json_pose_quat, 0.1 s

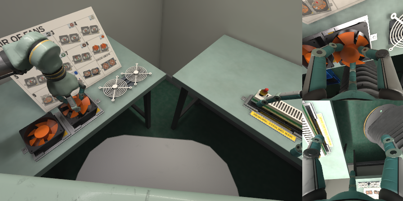R 297 -355 195, 0 0 -100, -24 97 0, 142, tips 0 -82 147, 71 41 147, -71 41 147. L 393 333 75, 0 3 -100, 89 -46 -2, 45, tips 0 23 145, 31 -17 146, -29 -16 146. Base. Camera 96 6 542, 57 5 -82, 8 -100 0
{"right": {"position": [0.297, -0.355, 0.195], "rotation": [0.001, -0.119, 0.993, -0.001], "gripper": 0.142, "thumb": [0.000, -0.082, 0.147], "index": [0.071, 0.041, 0.147], "middle": [-0.071, 0.041, 0.147]}, "left": {"position": [0.393, 0.333, 0.075], "rotation": [0.015, -0.854, -0.520, -0.009], "gripper": 0.045, "thumb": [0.000, 0.023, 0.145], "index": [0.031, -0.017, 0.146], "middle": [-0.029, -0.016, 0.146]}, "base": [0.000, 0.000, 0.000]}

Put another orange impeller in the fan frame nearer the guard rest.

{"right": {"position": [0.297, -0.356, 0.195]}, "left": {"position": [0.394, 0.334, 0.063], "rotation": [0.029, -0.861, -0.508, -0.013], "gripper": 0.030, "thumb": [0.000, 0.013, 0.142], "index": [0.015, -0.009, 0.141], "middle": [-0.012, -0.008, 0.140]}}
